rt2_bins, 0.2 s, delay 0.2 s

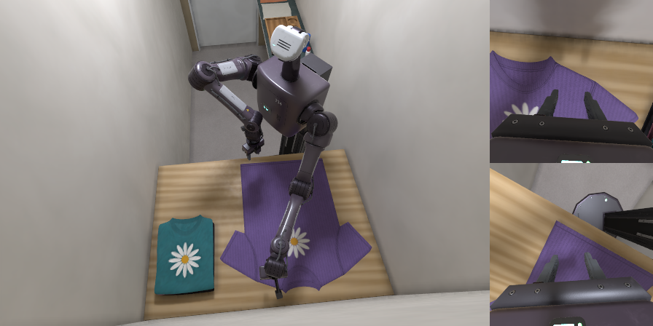R 253 1 936, 0 -1 -100, -100 2 0, 50. L 572 508 879, 3 4 -100, 82 -57 0, 50. Base. Camera 702 539 2075, -29 -40 -87, -78 63 -3

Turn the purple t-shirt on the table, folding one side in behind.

0 124 130 113 129 129 100 139 128 127 123 126 129 128 139 128 128 128
